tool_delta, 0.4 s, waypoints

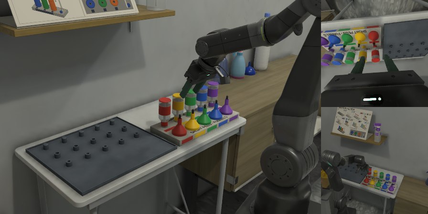R 112 439 1177, -35 86 36, -72 0 -70, 57. Base. Camera 641, 1 39 92, 100 -2 0

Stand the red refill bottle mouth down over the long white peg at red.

done
